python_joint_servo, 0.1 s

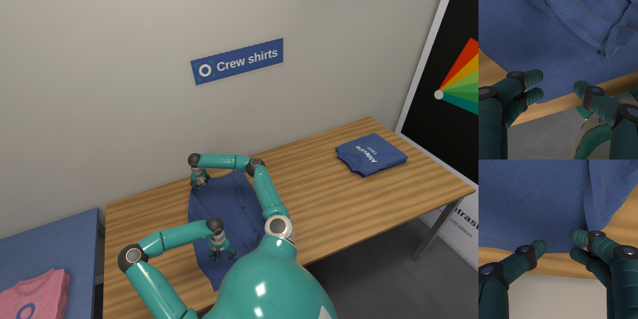R joints 116 70 -76 75 88 -87 -37, 656 -323 116, 20 -9 -98, 36 93 -2, 25, tips 0 -21 145, 12 20 147, -12 21 147. L joints 145 30 -86 119 -66 73 -33, 279 -68 104, -2 3 -100, -84 -54 0, 33, tips 0 26 145, 12 -24 147, -12 -24 147. Torso joints 362. Base. Camera -217 260 1185, 51 -54 -67, -79 -61 -11
right.servo_j([2.027, 1.218, -1.331, 1.308, 1.543, -1.525, -0.650])
right.gripper.move(0.025)
right.move_thumb(0.000, -0.021, 0.145)
right.move_index(0.012, 0.020, 0.147)
right.move_middle(-0.012, 0.021, 0.147)
left.servo_j([2.531, 0.531, -1.500, 2.068, -1.155, 1.281, -0.576])
left.gripper.move(0.033)
left.move_thumb(0.000, 0.026, 0.145)
left.move_index(0.012, -0.024, 0.147)
left.move_middle(-0.012, -0.024, 0.147)
torso.move(0.362)
base.move(0.000, 0.000, 0.000)

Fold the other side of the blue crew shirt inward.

right.servo_j([2.030, 1.144, -1.343, 1.241, 1.501, -1.507, -0.624])
right.move_thumb(0.000, -0.022, 0.145)
right.move_index(0.012, 0.020, 0.146)
left.servo_j([2.539, 0.606, -1.539, 2.118, -1.159, 1.251, -0.479])
left.gripper.move(0.032)
left.move_thumb(0.000, 0.025, 0.145)
left.move_index(0.012, -0.024, 0.146)
